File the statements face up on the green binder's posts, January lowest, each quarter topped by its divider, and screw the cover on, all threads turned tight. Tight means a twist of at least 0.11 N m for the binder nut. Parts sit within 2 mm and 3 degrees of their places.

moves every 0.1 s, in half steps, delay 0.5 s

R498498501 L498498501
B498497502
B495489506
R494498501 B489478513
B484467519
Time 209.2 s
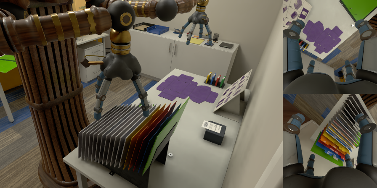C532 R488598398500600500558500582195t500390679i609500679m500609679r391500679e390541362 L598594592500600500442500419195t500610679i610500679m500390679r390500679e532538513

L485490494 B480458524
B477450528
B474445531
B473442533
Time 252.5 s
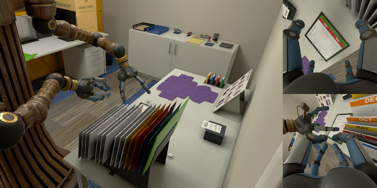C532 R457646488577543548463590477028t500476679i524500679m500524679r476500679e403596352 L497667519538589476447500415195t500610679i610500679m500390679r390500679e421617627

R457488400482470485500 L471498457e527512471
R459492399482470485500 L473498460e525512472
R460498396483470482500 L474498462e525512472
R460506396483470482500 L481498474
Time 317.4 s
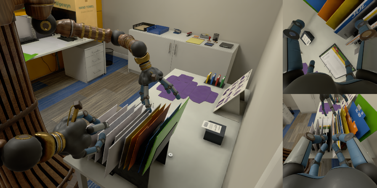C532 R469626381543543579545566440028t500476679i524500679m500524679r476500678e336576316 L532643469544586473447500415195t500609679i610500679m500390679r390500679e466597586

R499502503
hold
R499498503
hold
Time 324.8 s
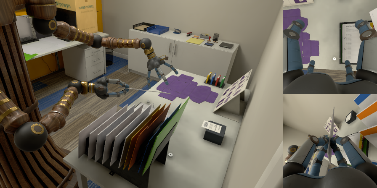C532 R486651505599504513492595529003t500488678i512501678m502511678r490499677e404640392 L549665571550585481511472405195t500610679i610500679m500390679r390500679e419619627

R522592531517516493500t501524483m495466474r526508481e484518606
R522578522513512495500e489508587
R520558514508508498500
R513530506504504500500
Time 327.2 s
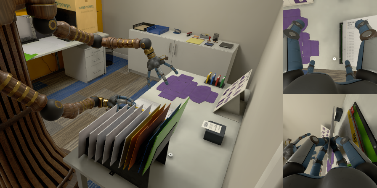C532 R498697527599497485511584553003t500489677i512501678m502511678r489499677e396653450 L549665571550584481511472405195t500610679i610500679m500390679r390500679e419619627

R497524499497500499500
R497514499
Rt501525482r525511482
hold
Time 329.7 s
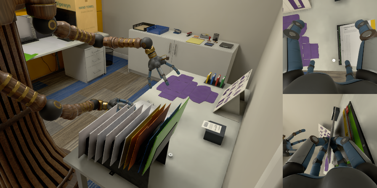C532 R497704527599502486506585553008t500486678i514502679m501514679r487498679e395655449 L551660561550584480501476403195t500610679i610500679m500390679r390500679e426615625

R487504505509490527500i507498499m500506501r492501501 L524450404509528495500
R487504505509490527500i505498500r497500501 L523448402510528494500
R487506505509488527500t500499501i502498500m499501501 L523450402510526494500e562460439
R482506501508488526500 L521452403510524494500e560456436
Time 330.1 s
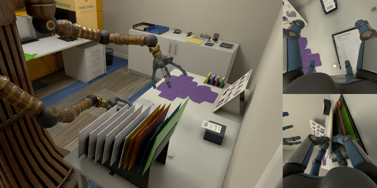C532 R494706529597523495484580558015t500483677i519502679m501517678r483499677e394657438 L557649539549584477481485403195t500610679i610500679m500390679r390500679e440606617

R460502482504492516500i498498500 L513458401509524495500e555462434
R442494462i497499500 L500470399507520496500e545474438
R453466462497496495500i497500501 L478490400504514495500e532492447
R476434474493492488500i497501500 L457508405e522504458
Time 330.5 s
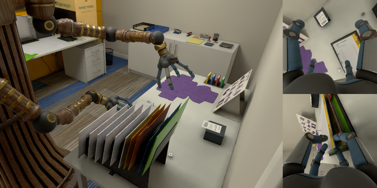C532 R492709531590543505463571560027t500477679i528500678m501523679r476500678e394658431 L563639518547585474461493408195t500610679i610500679m500390679r390500679e454596606

R497410486488488484500i498501500 L452518419502502499500
R508396491487486482500 L458518434
R513390486486484480500 L465508446
R510392478485482478500 L470502455e509504479
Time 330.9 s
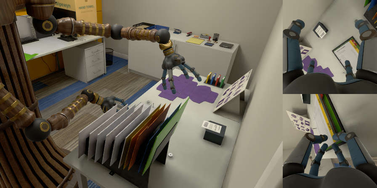C532 R482706525587548510456568559028t500477679i526499679m500524679r476500678e388662420 L563633496545585472448499415195t500610679i610500679m500390679r390500679e464590593

R511394471485480478500e540450436 L471498457e509500479
R511394466484480479500 L469496458e510502476
R510398457484480479500 L469496458e510502476
R511402450484480479500 L471498457e510502473
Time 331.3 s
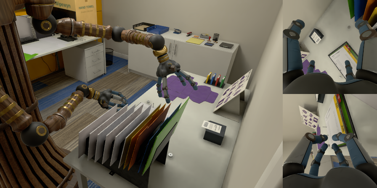C532 R483685523591538516459578548028t500477679i524500679m500524679r476500678e393657411 L555637481545585472447501415195t500610679i610500679m500390679r390500679e466592587

R510404441484480479500 L472498458e510502473
R507408436485480481500 L474498462e509504474
R507414432483480482500 L483498478e506500483
R508416424483480482500 L493496492
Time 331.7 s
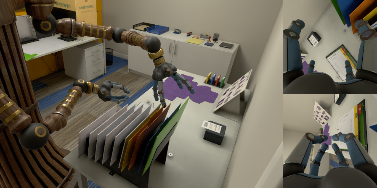C532 R486662516593526526466588532028t500477679i524500679m500524679r476500678e401645395 L549637472545585472447500415195t500609679i610500679m500390679r390500679e468592582

R506422418484482484500
R504428415484482484500
R504434410484480484500
R506438405482480485500
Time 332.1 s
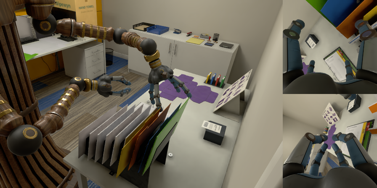C532 R488642503591517537476596516028t500477679i524500679m500524679r476500678e404628374 L544637464545585472447500415195t500609679i610500679m500390679r390500679e470592578

R503444400483482487500
R502448398483482487500
R502454398481480488500
R501458396481480488500
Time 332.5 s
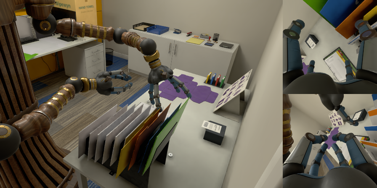C532 R489626485587511548487599500028t500477679i524500679m500524679r476500678e397607352 L544637464545585472447500415195t500609679i610500679m500390679r390500679e470592578

R501464392481482488500
R500468390480482489500
R501474392480480489500
R501478392480480489500
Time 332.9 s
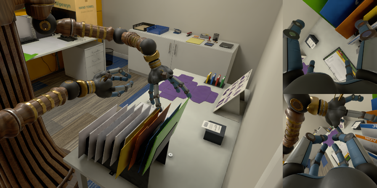C532 R490615463580510559498599485028t500477679i524500679m500524679r476500678e382587333 L544637464545585472447500415195t500609679i610500679m500390679r390500679e470592578

R500484390480480489500
R497488389479480491500
R495494390479480491500e464520493
R496498392478480490500
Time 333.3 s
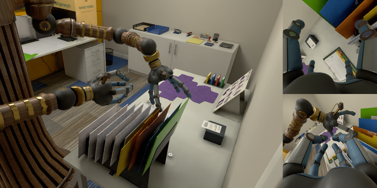C532 R490608440572513568509595471028t500477679i524500679m500524679r476500678e363579323 L544637464545585472447500415195t500609679i610500679m500390679r390500679e470592578

R497504394476480490500
R495512395474480491500
R495520397476480490500
R494528400477478492500e519504505
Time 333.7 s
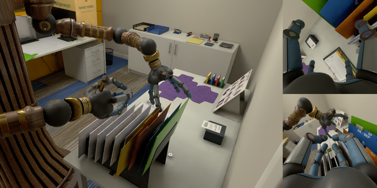C532 R489606415563520575522588458028t500477679i524500679m500524679r476500678e349583319 L544637464545585472447500415195t500609679i610500679m500390679r390500679e470592578

R491538404475478493500
R491548411474478491500
R487566425477482492500
R484578440482486496500
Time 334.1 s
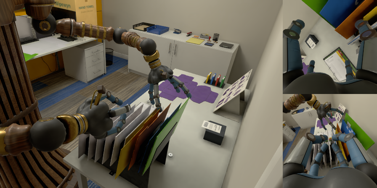C532 R487609391553530579535577447028t500477679i524500679m500524679r476500678e346586319 L544637464545585472447500415195t500609679i610500679m500390679r390500679e470592578

R486574464488492500500e518520508 L497498502
R490560483e515514506
R495532496496500500500e512512505
R498510504e511504503
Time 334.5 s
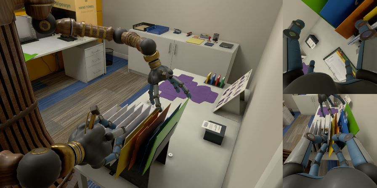C532 R484621370543541580548565441028t500477679i524500679m500524679r476500678e349587320 L544637464545585472447500415195t500609679i610500679m500390679r390500679e470592578

R498500505
hold
hold
hold
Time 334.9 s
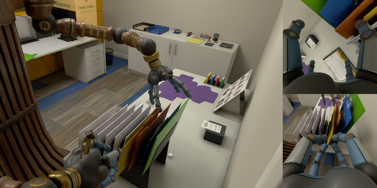C532 R482634364540545580551561440028t500477679i524500679m500524679r476500678e349591321 L544637464545585472447500415195t500609679i610500679m500390679r390500679e470592578

R500498504 L499498503
R502498508 L500500504
hold
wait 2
R503500510504504507500
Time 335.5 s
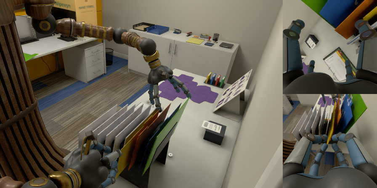C532 R482634364540546579550561439028t500477679i524500679m500524679r476500678e350591321 L544637464545585472447500415195t500609679i610500679m500390679r390500679e470592578

R510504517509508516500
R516508523510512522500
R519508526510514522500
R520510535508510514500
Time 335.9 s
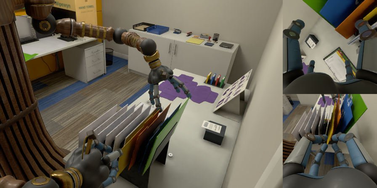C532 R482634365540546579550561439028t500477679i524500679m500524679r476500678e350591321 L544637464545585472447500415195t500609679i610500679m500390679r390500679e470592578

R522510543504504507500t500503500i497500500m500496500r502500501
R523510544t500506500i495500500m500494500r504500501
R523510544i495500500m500494500r505500500
R522510543t500506500i495500500m500494500r506500500
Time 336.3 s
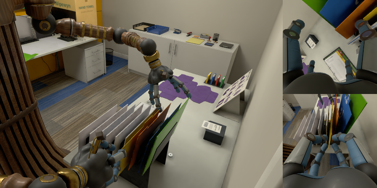C532 R486636369540546579536572440028t500477679i524500679m500524679r476500678e354589321 L544637464545585472447500415195t500609679i610500679m500390679r390500679e470592578

R519508538t500506500i495500500m500494500r506500500e529502511
R509504525t500506500i494500500m500494500r506500500
Rt500506499i494500499m500493499r507500499
Rt500501499i494500499m500498499r507500499 L497496502
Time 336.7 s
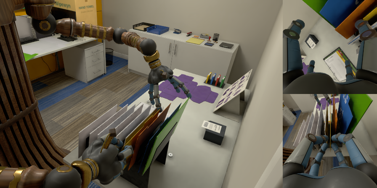C532 R491639378539546580532574441018t500482679i520500679m500519679r479500679e359591323 L544637464545585472447500415195t500609679i610500679m500390679r390500679e470592578

Ri499500499r506500499 L498496505
Rt500506497i493500496m500490495r507500496 L511494524
Rt500516491i480500487m499476486r520500486 L527490547
Rt500524485i468499477m499465476r531501476 L542484570e488494532
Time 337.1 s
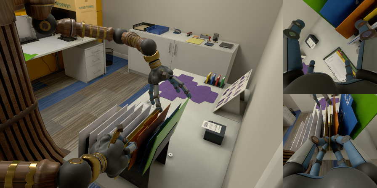C532 R494640384540546580532574441007t500488680i515500679m500514680r486500680e362591324 L544637464545585472447500415195t500609679i610500679m500390679r390500679e470592578

R499496503t500525483i466499475m499464473r534500474 L548482585e485490538
R501486502 L551482593497498499500e483494539
R502470499 L546488593e482498538
R505444497 L535498598497492502500e477508541
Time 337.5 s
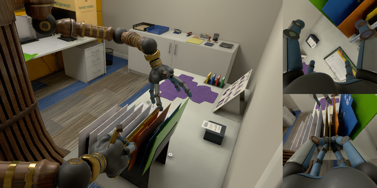C532 R494640383540546580533574441003t500489679i512500678m501512679r489500679e362591324 L547636469545585472447501415195t500610679i610500679m500390679r390500679e469592581

R509420495 L521508601495486503500e471514546
R512404493 L503522602494482501500e464526550
R514392492 L490534600492480502500e456536552
R513390490 L481540596491478505500e452540550
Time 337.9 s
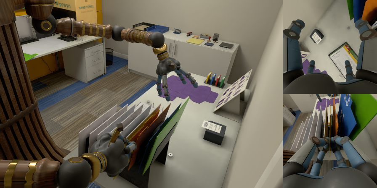C532 R495637383540546579533574441001t500490678i511500678m501510679r490500678e362589324 L558633488545585472447499415195t500610679i610500679m500390679r390500679e465590591

R513388490 L479540597491476505500e450542546
R515390489m498466475 L480540594491474505500e449542543
R515390489 L479542592491476505500e448540539
R514392492 L479542592491476505500e447538537
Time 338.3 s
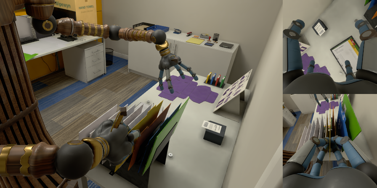C532 R498618381540546579532574441001t500490678i511500678m501510679r490500678e364578323 L560638510547584473459494409195t500610679i610500679m500390679r390500679e456596604

R512392493 L478540595491476505500e446536535
R516394500504504500500 L478540595491476505500e446536531
R516402516507508501500 L480540594491476505500e448534525
R511434551513514502500 L480540594491476505500e448532522
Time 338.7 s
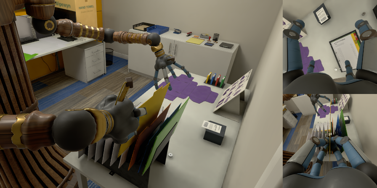C532 R501593379540546579532574441001t500490678i511500678m501510679r490500678e368564325 L556647531548584476476486404195t500610679i610500679m500390679r390500679e443605615

R503470586521522504500 L480538590491476505500e451530519
R492502603524526505500i468498476 L482532574493480504500e461524513
R483522604523526503500 L485522555495486503500e473518506
R480538599523524503500 L492510530498492501500e489508501
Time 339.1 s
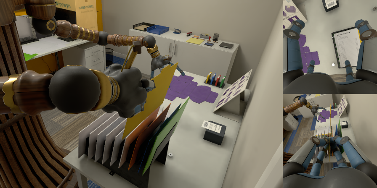C532 R505571380541545579530575441001t500490678i511500678m501510679r490500678e372553328 L552657553550584478495478403195t500610679i610500679m500390679r390500679e429613623

R477546598523524503500
R477552598524524505500
R477554598524526505500
R476556596523526503500
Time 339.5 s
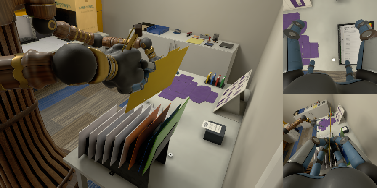C532 R506569401553536577517584449001t500490678i511500678m501510679r490500678e365551325 L549664569550584480510472405195t500610679i610500679m500390679r390500679e419619627

R474558595523524503500
R475560594525524504500
R476562592525526504500e561524523
R477564589523526503500e575544531
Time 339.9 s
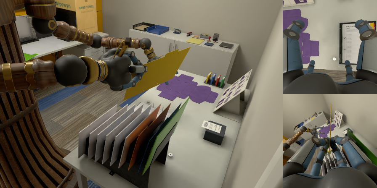C532 R503579422566526571505592462001t500490678i511500678m501510679r490500678e363551324 L549665571550584481511472405195t500610679i610500679m500390679r390500679e419619627

R476566587523526503500i468497476m497467475r533500474e583568538
R476568587524526505500e586590543
R478568586523526503500
R479570585523526503500
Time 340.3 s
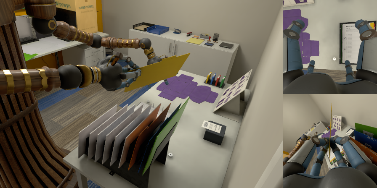C532 R499592443578516561496598479001t500490678i511500678m501510679r490500678e373552328 L549665571550584481511472405195t500610679i610500679m500390679r390500679e419619627

R481570584524526502500
R483572583524526502500
R484574581524526502500
R483576579525526500500
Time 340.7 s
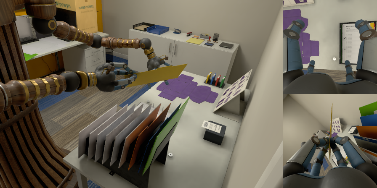C532 R495606461588509547491600497001t500490678i511500678m501510679r490500678e390571337 L549665571550584481511472405195t500610679i610500679m500390679r390500679e419619627

R484578578525526500500
R486580577525526500500
R489580573525526500500
R489582570523524501500e497596628
